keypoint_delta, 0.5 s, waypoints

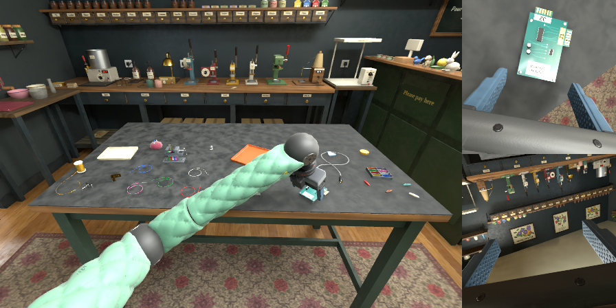R 650 248 426, -32 7 94, -95 4 -32, 110. L 252 462 554, 33 90 29, 67 0 -75, 82. Camera 511, 0 50 86, 100 0 0

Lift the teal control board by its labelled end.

R500500500500500500500501500 L510533513
